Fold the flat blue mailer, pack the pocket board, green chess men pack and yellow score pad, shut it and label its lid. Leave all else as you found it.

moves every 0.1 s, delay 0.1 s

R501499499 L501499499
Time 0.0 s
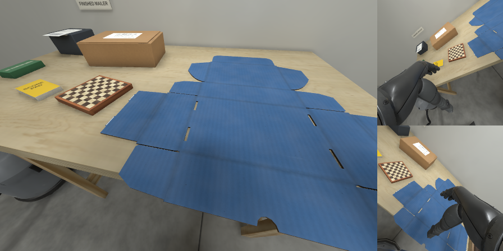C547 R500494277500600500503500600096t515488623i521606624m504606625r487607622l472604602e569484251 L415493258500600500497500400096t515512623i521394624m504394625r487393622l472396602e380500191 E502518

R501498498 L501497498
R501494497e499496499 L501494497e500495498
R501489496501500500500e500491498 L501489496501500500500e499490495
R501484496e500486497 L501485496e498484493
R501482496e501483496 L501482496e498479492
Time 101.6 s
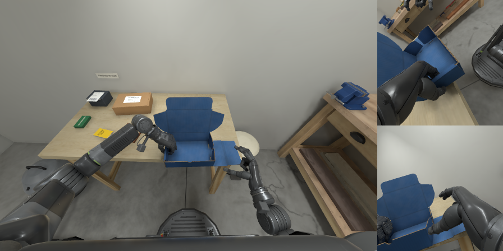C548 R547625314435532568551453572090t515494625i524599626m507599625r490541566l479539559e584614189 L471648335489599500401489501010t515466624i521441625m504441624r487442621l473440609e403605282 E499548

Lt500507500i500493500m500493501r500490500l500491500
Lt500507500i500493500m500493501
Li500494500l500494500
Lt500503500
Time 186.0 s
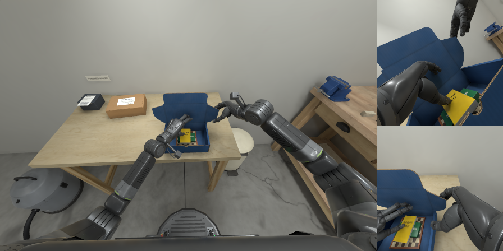C548 R533611364438577514520498598063t515509624i524587625m507587626r490540566l479539560e611596280 L496632365540567562463574444079t515496626i524401626m507402625r490460566l479461559e429631256 E499548

R491503480506493495500i500495500m499497500 Lt500519496
R494502489504494497500i500493500 Lt501521495m499496500
R497500497i500491500 L499508500498500501500t501522494
Ri500491500m500501500 Lt501524493m499495499
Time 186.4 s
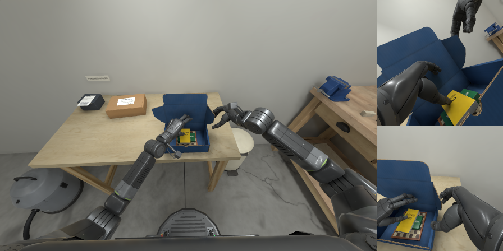C548 R531612358441579516513491599062t515509624i524589625m506584626r490540566l479539560e614597276 L496632366540567562463574444079t514497626i524401626m507404626r490460566l479461559e429631256 E499548

Ri500491500 Lt501525492m499494499
Ri499492500 Lt501526492m499493499
R497500499501499499500i499492500 Lt502527492
R491501496505495497500 Lm499492500
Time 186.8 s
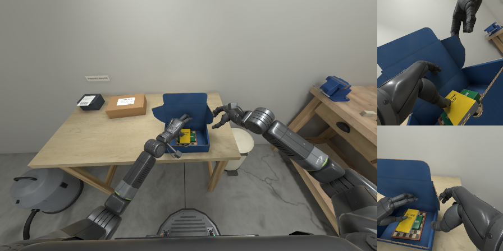C548 R531611358441579515513491599061t515509624i523584625m506585626r490540566l479539560e614597276 L496632366540567562463574444082t514499625i524401626m506404625r490460566l479461559e429631256 E499548

R484502493511490493500 Lm499492500
R478503495517486491500 Lm499492500
R475503501521486490500i501496500 Lt503524493
R474503510524487490500i501498500 Lt504522493
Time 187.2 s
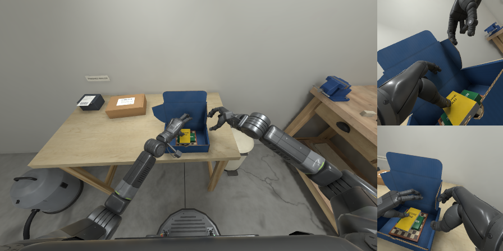C548 R526612356446581522499474596058t515509624i523580625m506585626r490540566l479539560e613598275 L496632366540567562463574444086t514501625i524401626m506399625r490460566l479461559e429631256 E499548

R475503519526489491500i501500500 Lt504521493m500497499
R478506526528491493500i501502500 Lt504520494
R480508529527494495500i501504500 Lt504519495m501503500
R485510529524496496500i501505500 L499510498t503517495m501505501
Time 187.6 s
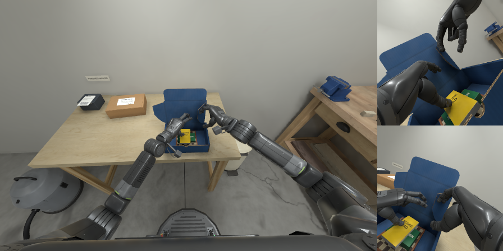C548 R518614365450576543482443580057t515509624i523579625m506584625r490540566l479539560e607604276 L496632366540568562463574444088t517501625i524401626m506395625r490460566l479461559e429631257 E499548

R488510529522498497500i500504500m501501500 Lt503517495
R492510528518499498500
R493511524513500499500 Lt499517496
R496507516507501499500m501503500 Lt498517496
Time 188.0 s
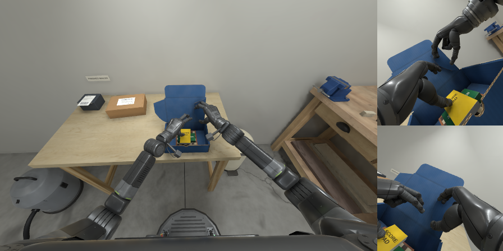C548 R514617376451563561477424561059t515509624i524584625m506582625r490540566l479539560e596614275 L496632366540568562463573443085t518501625i524401626m507400626r490460566l479461559e430631257 E499548

R498503506m500504501 Lt501517495
R502495491493500501500m500504501 Lt500517495
R506488476484500502500m500505501 Lt500517495
R511484466477501503500m500504501e544466505 Lt498516496
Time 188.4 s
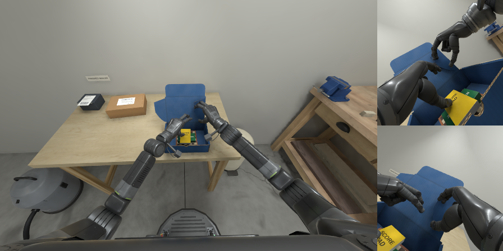C548 R514618376451563560478424561060t515509624i524584625m507584625r490540566l479539560e593616275 L496632366540568561463573443085t518501624i524401626m507400626r490460566l479461559e430631257 E499548

R515486463472503504500
R519490465469506505500 Lt496516496
R521493469469508506500i500501500m500499500
R521496477472509508500m500498499
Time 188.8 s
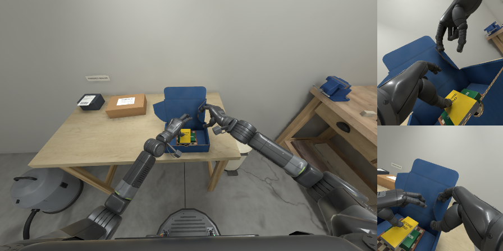C548 R520613362450578538486450585061t515509624i524584625m507587626r490540566l479539560e607604276 L496632366540568561463573443085t516501624i524401626m507400626r490460566l479461559e430631257 E499548

R520497485475509508500
R517497493480509508500m500499500
R515497499484509507500
R512498504487509506500 Lt499515496
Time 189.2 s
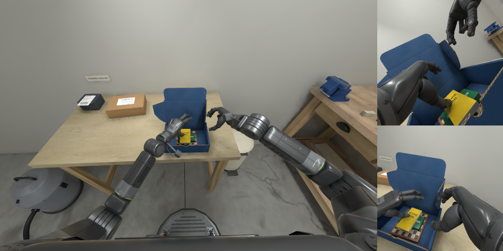C548 R527612356445581520501477597061t515509624i524584625m507585625r490540566l479539560e614598275 L496632366540568561463573443085t516501624i524401626m507400626r490460566l479461559e430631257 E499548

R511498507489509505500 Lt501516496
R506499506493506503500
L499509500t503517496
R499499501500500500500 Lt501516496
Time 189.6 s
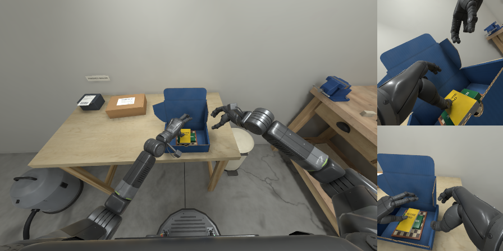C548 R531612358441580515512490599061t515509624i524584625m507585626r490540566l479539560e614597276 L496632366540568561463573443085t517501624i524401626m507400626r490460566l479461559e430631256 E499548

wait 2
Lt501516496
Lt500516496
R499500502
hold
R499500502
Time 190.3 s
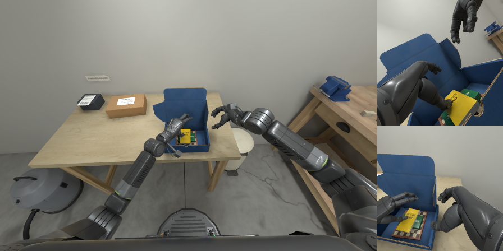C548 R531611358441580515512490599061t515509624i524584625m507585626r490540566l479539560e614597276 L496632366540568561463573443086t518501623i524401626m507400626r490460566l479461559e430631257 E499548

Lt500516496
hold
hold
R508500481t500495500i500505500m500505500e515492484 L493496484t498498500i500504500m500504500
R513500462502499499500t500489500i500511500m500510500 L487484469t498490501i500509500m500510500
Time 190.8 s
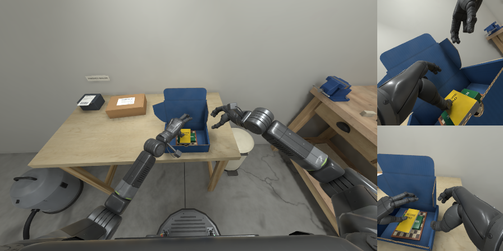C548 R531612358441580515512490599061t515509624i524585625m507585626r490540566l479539560e614597276 L496632365540568561463573443086t517501623i524401626m507400626r490460566l479461559e430631256 E499548

R506501458508496496500t500486500i500512500m500513500 L480473462498499499500t498494501i500510500m500511500
R489502467515493493500i500509500 L475468464495497498500t499495501i500510500m500511500
R472504481522489490500 L464473473487493496500t499498500i500503499m500505499
R460507491527487488500 L454478483480490494500t500497500i500503500m500503500
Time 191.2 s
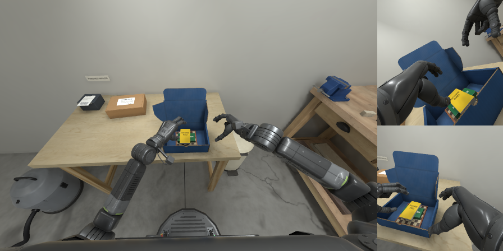C548 R532613344445580523505476597089t515495624i524598625m507598626r490540566l479539560e621595266 L487623352539571559465570438066t515494625i524414626m507414626r490460566l479461559e427633246 E499548

R454509497529486486500 L446482490475487493500t500497500m500501500e501500503
R453509499530485485500 L443483493472486492500t500495500i499504500m500504500e496497515
R455508501530486486500 L443484493471486492500t500499500i500501500m500501500e490494524
R457510503528487487500 L443484495471486492500
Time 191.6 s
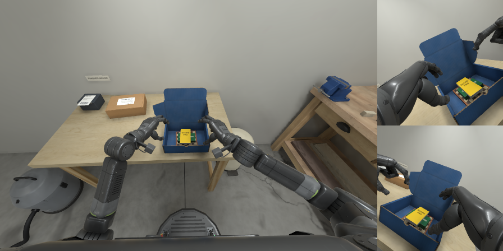C548 R515616343454577544479442579090t515494624i524599625m507599626r490540566l479539560e612607265 L467616346539584539484548414058t515490624i524417626m507417625r490460566l479461559e427633244 E499548

R462512509522490490500 L449487504474487490500t500501500i500499500
R468514518517492493500 L456489517477487488500
R475516529510495496500 L467493534481488485500
R479519536 L476496546485489483500
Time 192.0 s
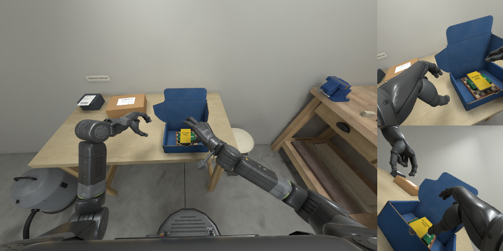C548 R501620348456567559462426555090t515494624i524599625m507599626r490540566l479539560e601616267 L449612348546587518506517402060t515491624i524416626m507416625r490460566l479461559e422628257 E499548

R482520541e471505523 L487500552490491484500
R484520539e472503521 L498502550493492487500
R489516529 L513503542496495492500
R494513516 L526504531e507490519
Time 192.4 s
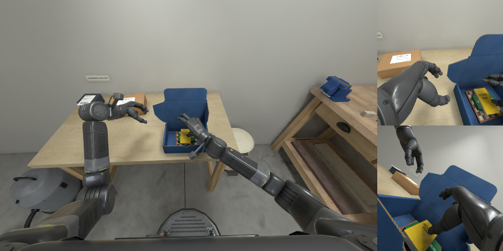C548 R493629363456567560460426554090t515494624i524599625m507599626r490540566l479539560e589619274 L445612367562577512519500402060t515491624i524416626m507416625r490460566l479461559e424622273 E499548

R499513505499500499500 L533502517e506496510
R501514499498500498500 L533500503e501500501
R502513498 L522499486501498500500e494506489
Rt500492498 L508499473501496500500e490511478
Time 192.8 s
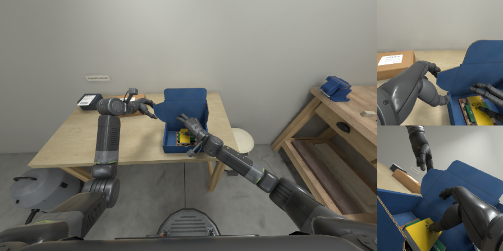C548 R492632366456568559459427555081t515503626i524599625m507599626r490540566l479539560e585619277 L457612373563577512520499402060t515491624i524416626m507416625r490460566l479461559e426620279 E499548

Rt500487498 L501500467501495501500
Rt499484497 L504501468502496502500
Rt500482496 L508503472505502504500
Rt500480495m499503500 L510503476507507506500i500503500
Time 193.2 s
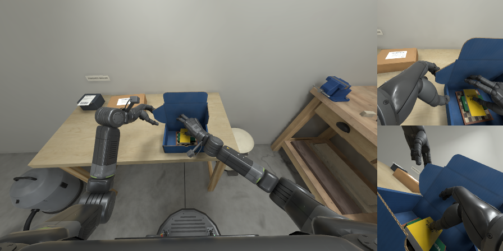C548 R492633366456568559459427555078t515505626i524599625m507597625r490540566l479539560e586619277 L458613362561577518526502403062t515491624i524412625m507414626r490460566l479461559e424624269 E499548

Rt500478495 L507502485505507505500i500505500
Rt500477495m498504500 L504501494i500508500
Rt501475494m499505500 Li500508500
Rt501474493m499506499 Li500509500
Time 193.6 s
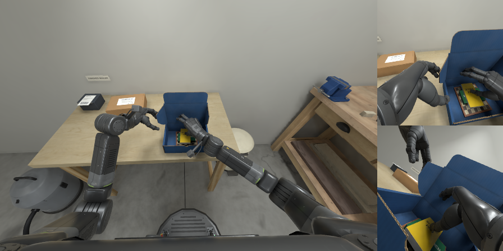C548 R492632366456568559459427554079t514503626i524599625m506596626r490540566l479539560e586619277 L461613357558580519519509402062t515491624i524412625m507416625r490460566l479461559e423627264 E499548

Rt502473492m499507499
Rt502472492m499508499 Li499508500
Rt502471491m499509499 L504500498503503502500
Rt502471491 L510501495508508505500
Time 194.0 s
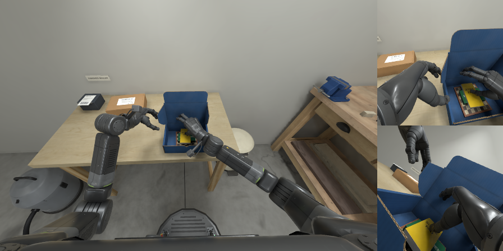C548 R492632366456568559459427554081t514501626i524599625m506597625r490540566l479539560e586619277 L461614357558580519519509402060t515491624i524416625m507416625r490460566l479461559e423626264 E499548

Rt502470490m499508500 L517503494514512509500
Rt502469489m499508500 L522503498519514511500
L525502506523514511500i501504500
Rt503471490 L525503516526512510500i501502500
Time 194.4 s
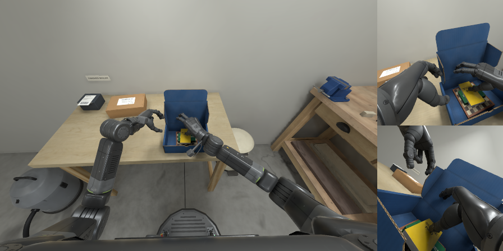C548 R492631366456568559459426554088t515498625i524599625m506602625r490540566l479539560e586619278 L467615356551582526502530405058t515491624i523420625m507416625r490460566l479461559e422628260 E499548

Rt503474490 L523505524527510509500i501500500
Rt502476491m501497500 L520508530527507507500i501497500
Rt502476491m501495500 L516510532525505506500i501496500
Rt501477492m501495500 L512511532523503504500i501495500
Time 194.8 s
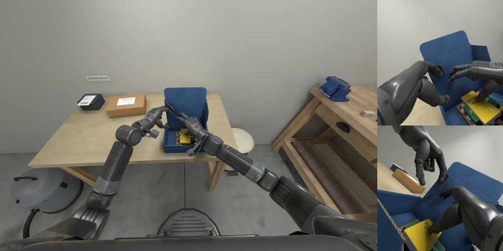C548 R492631366456568559459427554090t516496625i524599625m506604625r490540566l479539560e586618278 L474616366546574548485561422057t515491624i524420625m506417625r490460566l479461559e421628258 E499548

Rt501479492 L509510530520502503500i500496500m500498500
Rt501480492 L506510527515500502500
Rt501480493 L503508521510499501500m500496501
Rt502480494 L502505513m500495501
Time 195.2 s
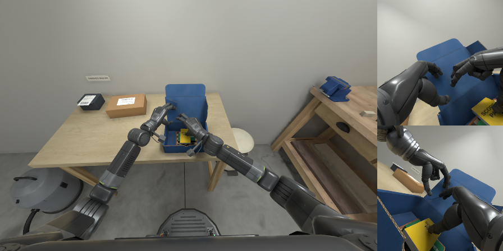C548 R492632366456569558459427555088t516497624i524599625m507600625r490540566l479539560e586618279 L477620377544562565481577439058t515491624i524416625m506419624r490460566l479461559e419626263 E499548

Rt499482494 L500499499498500500500
Rt502483494 L498491483489501499500m500494501
Rt502483495 L494486470481500497500m500494501
Rt500484495 L488485464474498495500
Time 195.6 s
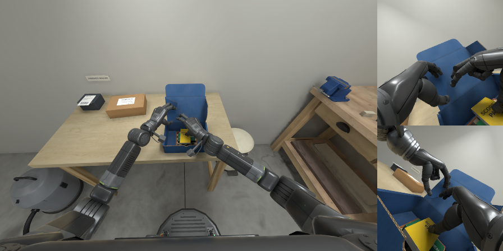C548 R492632366457569558459427555086t517498624i524599625m507600625r490540566l479539560e586618278 L477619374545565561481574435060t515491624i524416625m506416625r490460566l479461559e419626262 E499548

Rt502484496 L483487464471495494500
Rt499484495 L479490467469493492500
L478494473471491491500m500502500
Rt501484495 L478496481474490491500m500503500
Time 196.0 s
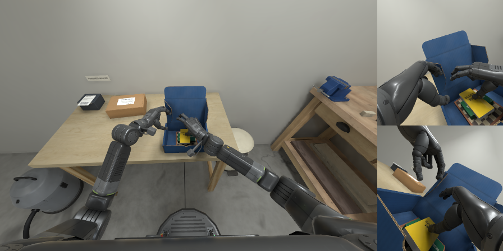C548 R492632366457569558459427555086t517499624i524599625m507600625r490540566l479539560e586618278 L471615360549579537492546412062t515491624i524416625m506412626r490460566l479461559e422629258 E499548

Rt496484495 L480497489478489491500
Rt496484496 L483497496482490492500
Rt501484496 L485497501485491492500
Rt500484496 L487497506488491494500
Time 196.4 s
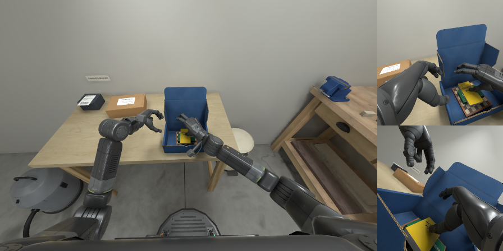C548 R492632366456569558459427555086t515499624i524599625m507600625r490540566l479539560e586618278 L464614355555581522509520402060t515491624i524416625m506415626r490460566l479461559e423628260 E499548

Rt501484496 L490498507491492495500
L495499505
Rt501484496
hold
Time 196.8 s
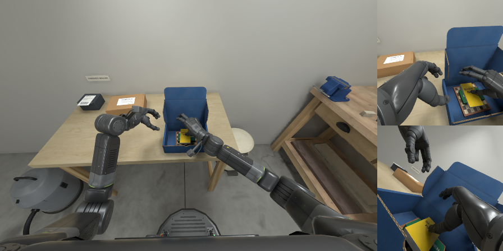C548 R492632366457569558459427555086t516499624i524599625m507600625r490540566l479539560e586618278 L461613356558580519518510402060t515491624i524416625m506415626r490460566l479461559e424627264 E499548

Rt499484496
Rt501484496 Lt500506500i497494500m498493500r500504501l501503502
Lt500510500i497492500m498490500r499500507l500499506
Rt499484495 Li498493500r499499508l500499507
Rt501483495 Li499495500r499498508l498499507
Rt501483496 Li500497500r499497508l498498507
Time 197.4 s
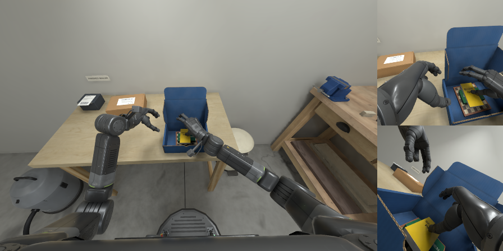C548 R492632366457569558459427555085t516499624i524599625m507600625r490540566l479539560e586618278 L461613356557580519518510402077t515499625i521408625m504406626r490461572l479461565e423627264 E499548

Rt500484496 Lr499497508l499498507
Lr499496508l499497507
Rt497484495 Lr500495508l499496507
Rt501484496 Lr500495508l500495507
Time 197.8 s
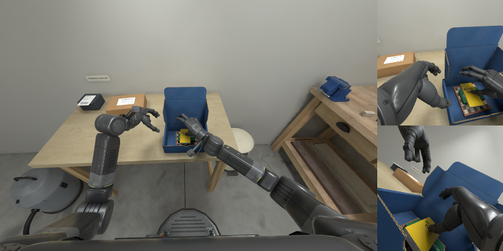C548 R492632366457569558459427555085t516499624i524599625m507600625r490540566l479539560e586618278 L461613356557580519518510402081t515501624i521406625m504405626r488457582l477459574e423627264 E499548

Rt500484496 Lr500494508l500495507
Rt499484496 Lr500493508l500494506
Rt496484496 Lr500492507l499494506
Rt501484496 Lr500492507l500496505
